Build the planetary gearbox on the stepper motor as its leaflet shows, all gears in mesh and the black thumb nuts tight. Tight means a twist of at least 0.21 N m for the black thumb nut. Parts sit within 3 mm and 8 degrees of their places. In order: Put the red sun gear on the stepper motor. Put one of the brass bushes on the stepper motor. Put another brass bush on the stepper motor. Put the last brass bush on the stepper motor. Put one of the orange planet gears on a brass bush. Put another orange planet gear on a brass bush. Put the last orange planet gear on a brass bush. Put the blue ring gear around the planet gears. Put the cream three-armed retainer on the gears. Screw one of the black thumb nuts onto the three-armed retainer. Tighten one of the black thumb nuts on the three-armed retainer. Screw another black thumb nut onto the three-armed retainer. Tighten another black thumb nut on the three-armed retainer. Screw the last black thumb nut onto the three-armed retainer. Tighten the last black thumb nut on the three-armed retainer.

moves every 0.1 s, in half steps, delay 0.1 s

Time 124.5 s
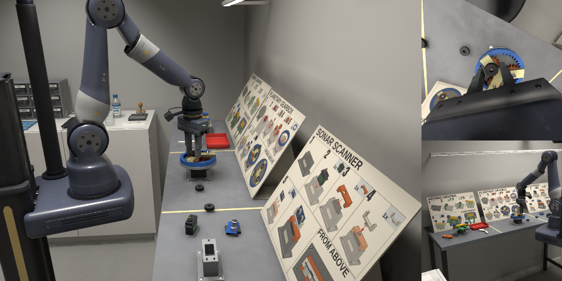C519 R483613523500600500429500571037e426496499

R499500498500402500500
R500500498502396500500
R500500498501394502500
R500500498500392500500
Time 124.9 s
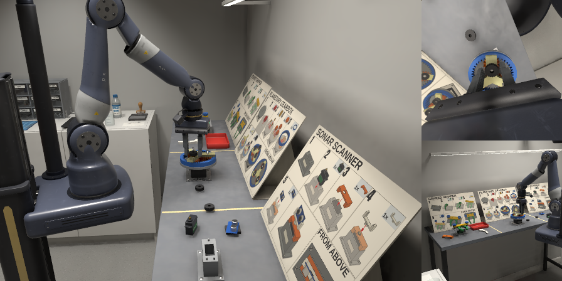C519 R483613523500600500401500512037e426496499

R498498500500392500500
R498498500502392500500
R500500500502394500500
R500500498502392500500
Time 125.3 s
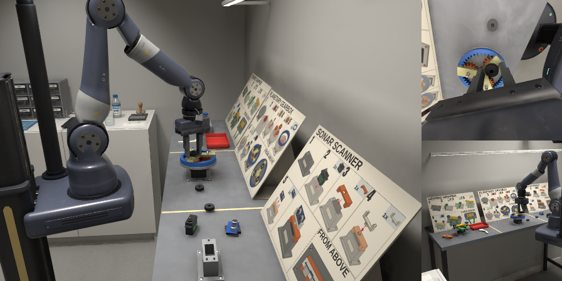C519 R483613523500600500423500437037e426496499

R500500498500394500500
R500500498500392500500
R498500500500394500500
R498498500502394500500
